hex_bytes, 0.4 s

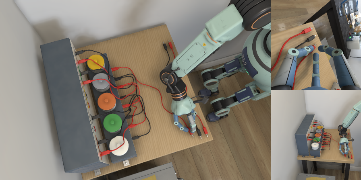R 204 991 182, 33 64 -69, -64 -38 -67, 15, tips 0 -16 147, 13 8 147, -14 8 147. Camera 1026, -2 94 33, 100 2 0

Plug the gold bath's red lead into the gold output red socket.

77F7B48AE800800800EC38008317F17D97E17F48367E07F6
